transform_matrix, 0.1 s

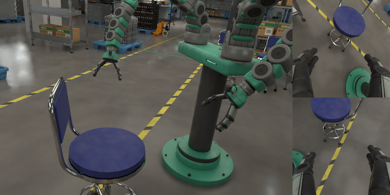R 695 -69 685, 25 53 -81, 96 -27 11, 126, tips 0 -75 146, 12 74 147, -12 74 147. L 397 548 721, 58 -26 -77, -6 -96 27, 119, tips 0 69 146, 12 -67 147, -12 -67 147. Camera 956 1223 1122, -34 -85 -39, -94 33 9
right matrix: 0.158 0.956 0.249 0.695 0.801 -0.272 0.533 -0.069 0.577 0.115 -0.809 0.685; gripper: 0.126; thumb: 0.000 -0.075 0.146; index: 0.012 0.074 0.147; middle: -0.012 0.074 0.147
left matrix: 0.812 -0.063 0.580 0.397 0.108 -0.960 -0.256 0.548 0.573 0.271 -0.773 0.721; gripper: 0.119; thumb: 0.000 0.069 0.146; index: 0.012 -0.067 0.147; middle: -0.012 -0.067 0.147

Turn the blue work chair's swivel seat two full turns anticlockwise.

right matrix: 0.159 0.956 0.248 0.695 0.801 -0.272 0.533 -0.069 0.577 0.114 -0.809 0.685
left matrix: 0.813 0.010 0.582 0.435 0.207 -0.939 -0.274 0.532 0.544 0.344 -0.766 0.732; gripper: 0.100; thumb: 0.000 0.059 0.146; index: 0.012 -0.056 0.147; middle: -0.012 -0.056 0.147
